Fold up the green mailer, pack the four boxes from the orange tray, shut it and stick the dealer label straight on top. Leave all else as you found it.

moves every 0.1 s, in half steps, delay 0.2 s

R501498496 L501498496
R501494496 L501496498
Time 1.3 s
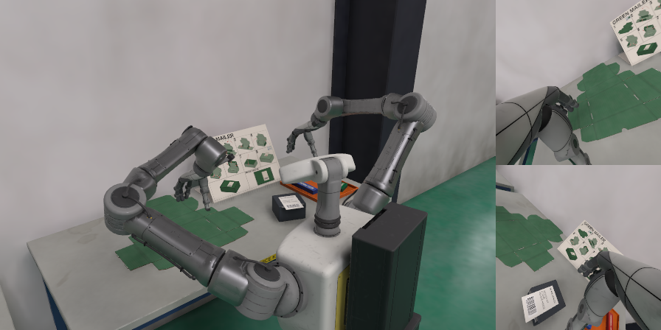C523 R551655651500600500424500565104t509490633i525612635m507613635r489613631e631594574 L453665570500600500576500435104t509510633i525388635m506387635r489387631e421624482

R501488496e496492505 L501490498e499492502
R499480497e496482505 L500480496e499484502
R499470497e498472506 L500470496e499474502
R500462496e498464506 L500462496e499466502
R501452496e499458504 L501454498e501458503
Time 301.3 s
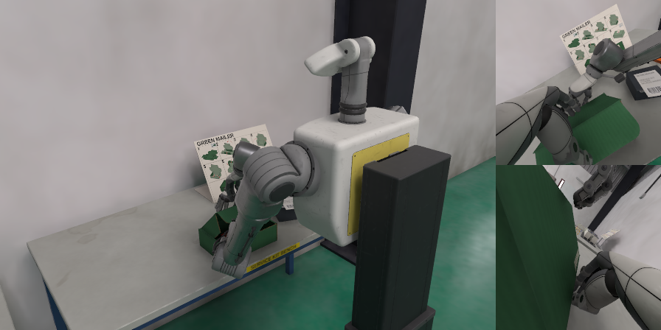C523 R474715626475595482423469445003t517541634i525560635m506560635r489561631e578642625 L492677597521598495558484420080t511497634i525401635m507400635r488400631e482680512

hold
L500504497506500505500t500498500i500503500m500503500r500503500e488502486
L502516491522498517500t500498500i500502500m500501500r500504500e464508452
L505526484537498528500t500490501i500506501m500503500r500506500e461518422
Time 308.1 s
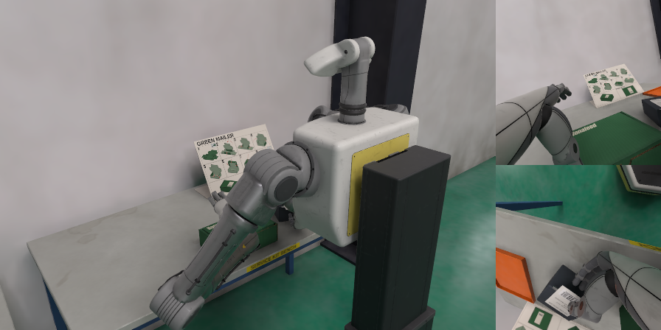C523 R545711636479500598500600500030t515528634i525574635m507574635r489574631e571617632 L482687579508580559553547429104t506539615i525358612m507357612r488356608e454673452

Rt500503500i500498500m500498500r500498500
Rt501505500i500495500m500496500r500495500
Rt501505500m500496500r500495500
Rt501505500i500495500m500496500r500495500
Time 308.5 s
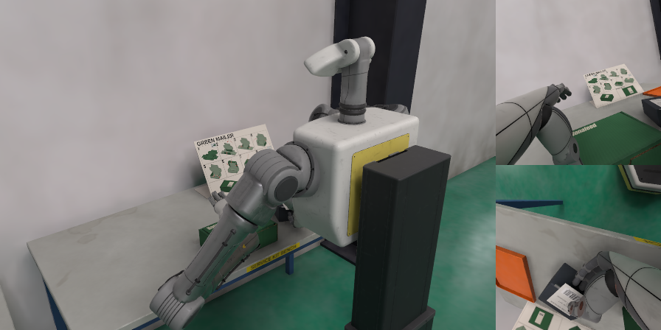C523 R545711637478500598500600500029t515528634i525574635m507573635r489574631e572616633 L482687579508580559553547429104t506539615i525358612m507357612r488356608e454673452

Rt501504500i500495500m500496500r500495500
Rt501504500i500495500m500496500r500495500
Rt501504500i500495500m500495500r500495500
Rt501504500i500495500m500495500r500495500
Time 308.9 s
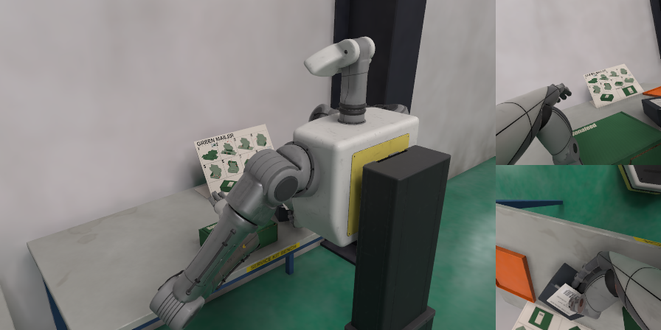C523 R545711637478500598500600500017t516534634i525567635m506568635r489568631e572616633 L482687579508580559553547429104t506539615i525358612m507357612r488356608e454673452

Rt501504500i500495500m500495500r500495500
Rt501504500i500495500m500495500r500495500
Rt501504500i500494500m500495500r500495500
Rt501504500i500495500m500495500r500496500
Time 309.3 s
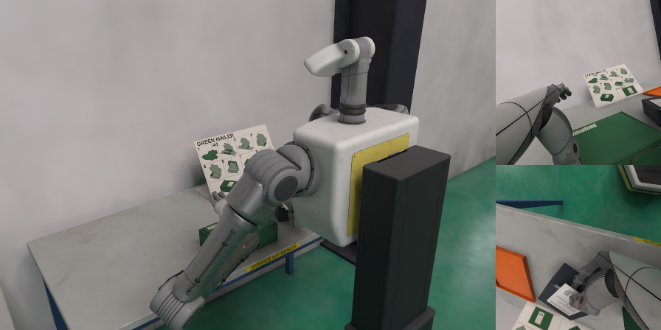C523 R545711637478500598500600500007t517539634i525561636m506562635r489561632e572616633 L482687579508580559553547429104t506539615i525358612m507357612r488356608e454673452

Rt501504500m500495500r500497500
Rt500501500m500500499r500497500
Rt501509497i498494498m500499499r500495500
Rt502517493i497490496m500497498
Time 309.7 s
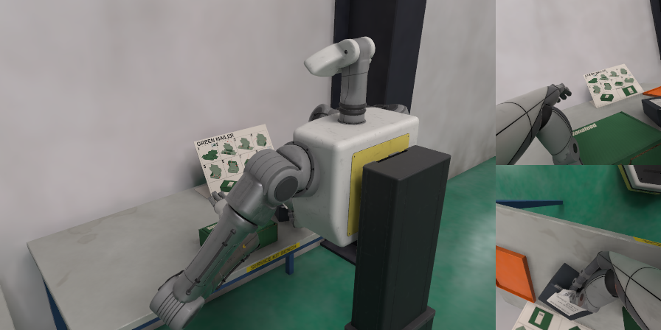C523 R545711637478500598500600500000t517542635i525556636m507557636r489556632e572616633 L482687579508580559553547429104t506539615i525358612m507357612r488356608e454673452

Rt502521491i497488494m500495497
Rt502519491
Rt502519492i498487494m499493497
R503490490t501519493e491494498
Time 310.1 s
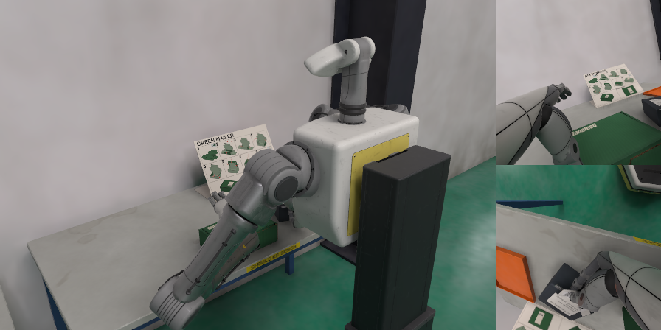C523 R545711637478500598500600500000t518545634i524556636m507557635r489552632e572616633 L482687579508580559553547429104t506539615i525358612m507357612r488356608e454673452

R505476476t501518493i497487495e488488499
R512464458t501519492e488486499
R513454450t501515494i496489496m500495498e485488496
R513446440t501517493i496487495
